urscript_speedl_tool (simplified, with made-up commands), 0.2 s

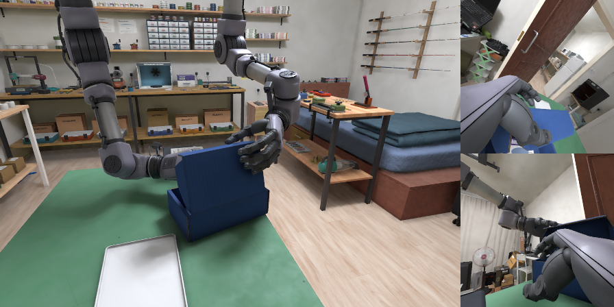R -46 295 638, 85 45 27, 52 -65 -55, 60, tips 15 10 124, 24 85 126, 5 84 125, -14 85 122, -36 86 109. L 17 188 519, -89 30 -35, -39 -8 92, 58, tips 15 -11 125, 24 -84 126, 5 -84 125, -14 -85 121, -36 -84 110. Base. Camera 358, 0 36 93, 100 0 0

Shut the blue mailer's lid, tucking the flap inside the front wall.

right: speedl(in_tool([0.000, 0.000, 0.000, 0.00, 0.00, 0.00]), a=5)
right: rq_move(95)
right: set_thumb([0.000, 0.000, 0.000])
right: set_index([0.000, 0.000, 0.000])
right: set_middle([0.000, 0.000, 0.000])
right: set_ring([0.000, 0.000, 0.000])
right: set_little([0.000, 0.000, 0.000])
left: speedl(in_tool([-0.031, 0.041, 0.018, 0.14, -0.07, 0.43]), a=5)
left: rq_move(103)
left: set_thumb([0.000, 0.000, 0.000])
left: set_index([0.000, 0.000, 0.000])
left: set_middle([0.000, 0.000, 0.000])
left: set_ring([0.000, 0.000, 0.000])
left: set_little([0.000, 0.000, 0.000])
set_base([0.000, 0.000, 0.00])
